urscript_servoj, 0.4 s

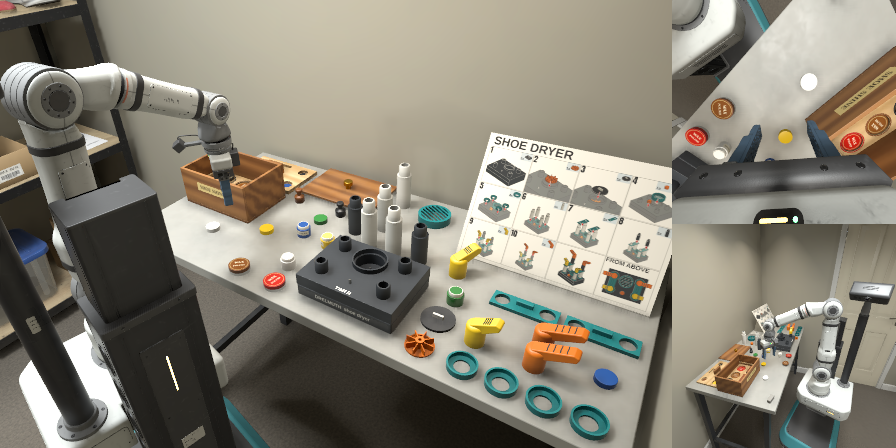R joints 75 -4 122 1 62 39, 153 -345 136, 1 -1 -100, 91 -41 1, 65. Torso joints 305. Base. Camera -858 154 752, 64 -54 -55, -67 -74 -4
servoj([1.3133, -0.0703, 2.1207, 0.0099, 1.0818, 0.6738])
rq_move(105)
set_torso([0.305])
set_base([0.000, 0.000, 0.0000])

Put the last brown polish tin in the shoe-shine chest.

servoj([1.6177, -0.1732, 2.3757, 0.0002, 0.9320, 0.3507])
set_base([0.000, 0.000, -0.0004])
